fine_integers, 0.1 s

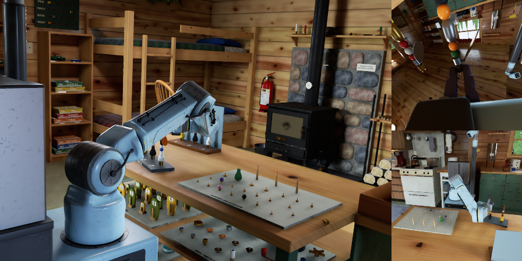R 511 353 153, -86 51 1, -51 -86 0, 11. Base. Camera -427 -871 432, 67 72 -19, 74 -67 6
51055,35272,15276,-19129,5265,19266,1067,0,0,0

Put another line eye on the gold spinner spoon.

51154,35253,15276,-19128,5264,19264,2567,-1,20,-1
